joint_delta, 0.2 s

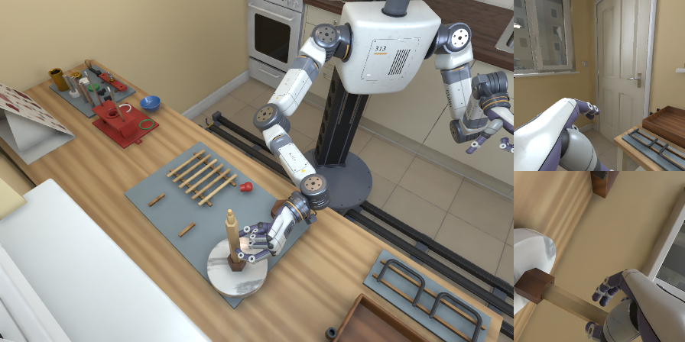R joints 60 38 -47 66 -16 -75 -5, 719 -534 177, -6 -97 -25, 100 -6 -1, 31, tips 15 23 124, 24 70 125, 6 70 125, -10 41 61, -22 40 57. L joints 32 21 -17 136 8 -88 65, 554 149 258, 60 -44 -67, -79 -44 -42, 96, tips 15 12 123, 23 -106 124, 6 -106 125, -10 -40 66, -21 -39 60. Torso joints 605. Base. Camera 1031 -518 850, -62 4 -78, 7 100 0

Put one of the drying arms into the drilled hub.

R498485499539492451492501t500500500i500500500r500500504l500500502 Lt500500500i499500500m500500500r500500500l501501500 B500500500
